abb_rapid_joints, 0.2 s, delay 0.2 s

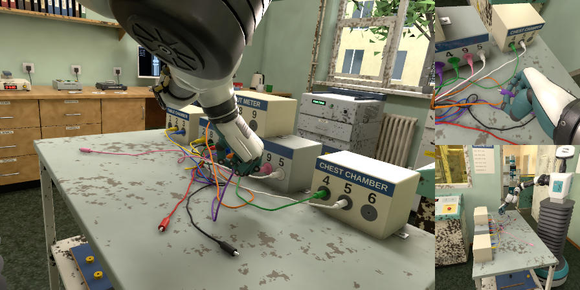R joints -26 71 117 33 -73 133, 367 -493 881, 30 25 -92, 0 -97 -26, 1, tips 18 35 106, 19 57 108, 7 44 63, -10 42 56, -22 42 51. Torso joints 373. Base. Camera -230 -565 1109, 95 18 -27, 21 -98 8
MoveAbsJ [-26.0,71.4,117.2,33.0,-73.5,133.0], vmax, fine, tool0;
g_MoveTo 0.6;
Set_thumb [18.3,35.1,105.8];
Set_index [18.6,56.8,107.5];
Set_middle [6.8,44.5,62.9];
Set_ring [-10.4,42.4,56.0];
Set_little [-22.1,42.0,51.0];
Set_torso [372.8];
Set_base [0.0,0.0,0.0];

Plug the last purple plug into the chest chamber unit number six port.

MoveAbsJ [-25.8,71.1,117.5,32.8,-74.0,132.9], vmax, fine, tool0;
g_MoveTo 0.0;
Set_thumb [20.9,57.3,90.5];
Set_index [23.5,35.0,91.8];
Set_middle [6.8,44.6,63.0];
Set_ring [-10.1,42.2,56.3];
Set_little [-21.6,41.6,51.2];
Set_base [-23.3,-44.6,-3.1];
